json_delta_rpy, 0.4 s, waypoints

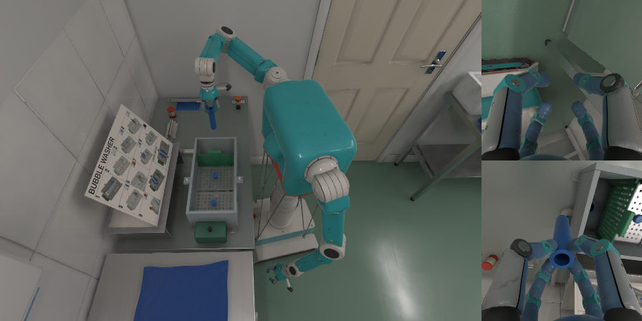R 352 -245 1100, 0 1 -100, 74 67 1, 21, tips 0 -16 123, 17 0 122, 0 18 123, -18 0 123. L 176 371 414, 45 -15 -88, 57 80 16, 40, tips 0 27 123, 26 0 123, 0 -26 123, -26 0 123. Base. Camera 394 634 1883, -12 -58 -81, -98 21 -1

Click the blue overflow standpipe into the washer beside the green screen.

{"right": {"position": {"x": 8.4, "y": 94.4, "z": -36.7}, "rotation": {"roll": 0.1, "pitch": 0.2, "yaw": -8.6}, "grip": 0.05, "thumb": {"thumb_x": 0.0, "thumb_y": 22.0, "thumb_z": -14.0}, "index": {"index_x": -28.0, "index_y": 0.0, "index_z": -19.0}, "middle": {"middle_x": -1.0, "middle_y": -31.0, "middle_z": -21.0}, "ring": {"ring_x": 31.0, "ring_y": 0.0, "ring_z": -21.0}}, "left": {"position": {"x": 0.0, "y": 0.0, "z": -0.3}, "thumb": {"thumb_x": 0.0, "thumb_y": 0.1, "thumb_z": -0.5}, "index": {"index_x": 0.3, "index_y": 0.0, "index_z": 0.1}, "middle": {"middle_x": 0.0, "middle_y": -0.3, "middle_z": 0.1}, "ring": {"ring_x": -0.3, "ring_y": 0.0, "ring_z": 0.1}}, "base": {"forward": 0.1, "left": 0.0, "turn_left": 0.0}}
